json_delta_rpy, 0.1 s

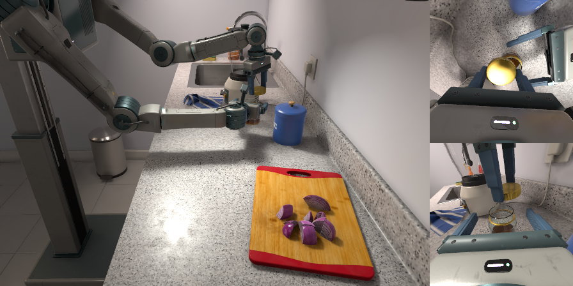R 742 26 91, 38 92 -12, 92 -39 -1, 110. L 770 56 140, 10 3 -99, -74 -67 -9, 63. Camera 576 -1075 529, 2 87 -49, 100 -2 0

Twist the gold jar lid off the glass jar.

{"right": {"position": {"x": -4.5, "y": -13.2, "z": 22.9}, "rotation": {"roll": 5.2, "pitch": 0.3, "yaw": -3.1}}, "left": {"position": {"x": 19.7, "y": 12.2, "z": 15.6}, "rotation": {"roll": 2.4, "pitch": -6.2, "yaw": 0.4}, "grip": 0.48}}
